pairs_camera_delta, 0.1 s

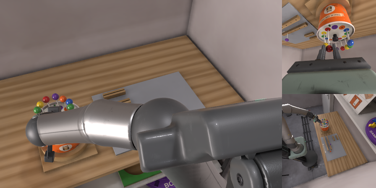R -252 76 897, -8 -5 100, -100 4 -7, 22. Camera 944, 3 -67 -74

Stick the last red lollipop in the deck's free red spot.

position x=+0 y=+3 z=+3 grip=-22
